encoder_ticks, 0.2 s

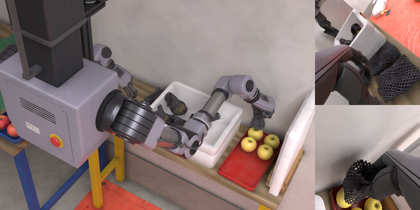R joints 35 8 69 -21 -75 50, 651 -419 153, 9 0 -100, 62 -78 6, 4, tips 14 37 125, 21 55 125, 5 56 125, -11 41 64, -27 38 59. L joints 16 -5 104 33 -103 -82, 498 142 101, 26 0 -97, 0 100 0, 82, tips 15 2 124, 25 -95 126, 5 -95 126, -11 -40 66, -27 -38 59. Torso joints 518. Base. Camera -653 -692 1376, 63 36 -69, 53 -85 3
2452,2140,2838,1812,1190,2617,4,14,37,125,21,55,125,5,56,125,-11,41,64,-27,38,59,2226,1990,3237,2421,879,1117,82,15,2,124,25,-95,126,5,-95,126,-11,-40,66,-27,-38,59,518,0,0,2048

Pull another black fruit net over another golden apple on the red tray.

2455,2137,2815,1807,1208,2625,1,15,39,124,21,53,125,5,56,125,-11,41,64,-27,38,58,2226,1990,3236,2422,878,1118,82,15,2,125,25,-95,126,5,-95,126,-11,-40,66,-27,-38,60,518,0,0,2048
